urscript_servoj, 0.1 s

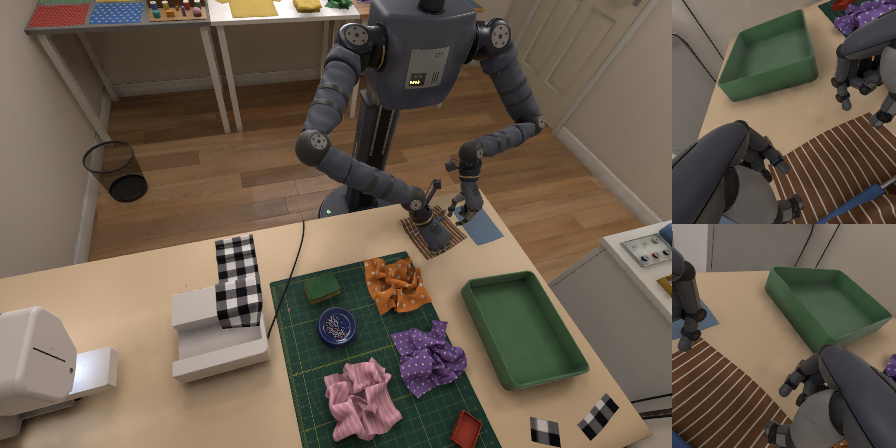R joints 68 36 -102 97 46 -33 55, 517 -40 799, -11 20 -97, 85 52 1, 16, tips 14 25 125, 15 69 125, 6 44 74, -10 40 66, -21 39 59. L joints 36 37 -74 120 9 -79 96, 442 71 807, 4 -26 -96, -97 -23 3, 13, tips 16 -27 124, 15 -67 125, 7 -43 75, -10 -40 66, -21 -39 59. Torso joints 710. Base. Camera 954 -574 1677, -54 23 -81, 28 96 8
servoj([1.1926, 0.6253, -1.7761, 1.6912, 0.7978, -0.5747, 0.9637]) # right
rq_move(212) # right
set_thumb([0.014, 0.025, 0.125]) # right
set_index([0.015, 0.069, 0.125]) # right
set_middle([0.006, 0.044, 0.074]) # right
set_ring([-0.010, 0.040, 0.066]) # right
set_little([-0.021, 0.039, 0.059]) # right
servoj([0.6242, 0.6464, -1.2855, 2.0910, 0.1511, -1.3833, 1.6722]) # left
rq_move(220) # left
set_thumb([0.016, -0.027, 0.124]) # left
set_index([0.015, -0.067, 0.125]) # left
set_middle([0.007, -0.043, 0.075]) # left
set_ring([-0.010, -0.040, 0.066]) # left
set_little([-0.021, -0.039, 0.059]) # left
set_torso([0.710])
set_base([0.000, 0.000, 0.0000])

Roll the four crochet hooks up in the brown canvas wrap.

servoj([1.1518, 0.6378, -1.7270, 1.7090, 0.7393, -0.6224, 1.0659]) # right
set_little([-0.022, 0.039, 0.059]) # right
servoj([0.6365, 0.6723, -1.2817, 2.0624, 0.1690, -1.3123, 1.6890]) # left
rq_move(215) # left
set_thumb([0.016, -0.026, 0.124]) # left
set_index([0.015, -0.068, 0.125]) # left
set_little([-0.021, -0.039, 0.060]) # left
set_base([0.000, 0.000, -0.0001])
